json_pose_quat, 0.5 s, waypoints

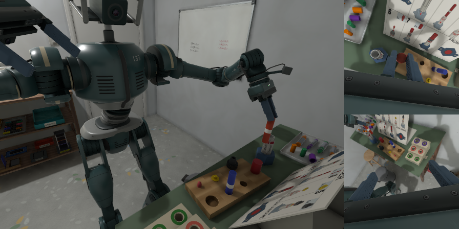R 335 -211 449, 47 57 -68, 68 -72 -13, 110. L 512 371 239, 52 7 -85, 15 -99 1, 21. Base. Camera 738 -234 496, -72 55 -43, 60 80 2
{"right": {"position": [0.335, -0.211, 0.449], "rotation": [0.204, -0.859, -0.316, -0.347], "gripper": 0.110}, "left": {"position": [0.512, 0.371, 0.239], "rotation": [0.015, -0.959, -0.074, -0.273], "gripper": 0.021}, "base": [0.000, 0.000, 0.000]}

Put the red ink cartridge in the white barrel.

{"left": {"position": [0.499, 0.447, 0.245], "rotation": [0.037, -0.953, -0.133, -0.270], "gripper": 0.017}}
